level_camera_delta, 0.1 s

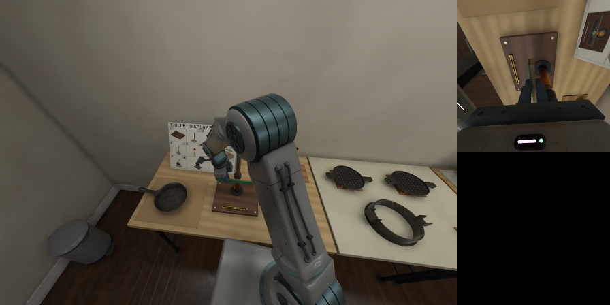R -8 627 428, 23 97 -3, 12 0 99, 9. Base. Camera 792, 0 71 70, 100 0 0

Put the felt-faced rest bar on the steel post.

R500517500500500500491 B500500500
